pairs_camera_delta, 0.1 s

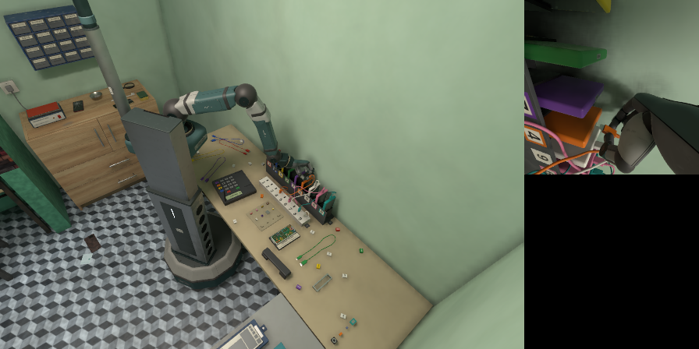R 258 21 1449, 56 83 0, 77 -52 37, 1, tips 17 34 107, 19 54 107, 6 45 63. Base. Camera 1249, 1 -69 -73

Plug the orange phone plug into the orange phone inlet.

position x=+0 y=+0 z=+1 grip=-1 thumb thumb_x=+2 thumb_y=+14 thumb_z=-9 index index_x=+4 index_y=-16 index_z=-10 middle middle_x=+0 middle_y=+0 middle_z=+0 | base forward=+0 left=+0 turn_left=+0.0
